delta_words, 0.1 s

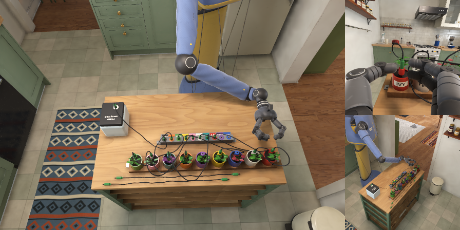R 442 1053 459, 2 1 -100, -100 0 -2, 23, tips 0 -24 159, 15 22 160, -15 22 160. Base. Camera 2071, -4 87 50, 100 4 0

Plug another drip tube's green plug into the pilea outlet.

R left 1 up 10 away 17 tipnear 1 close 1t500500500i500500500m500500500 B500500500
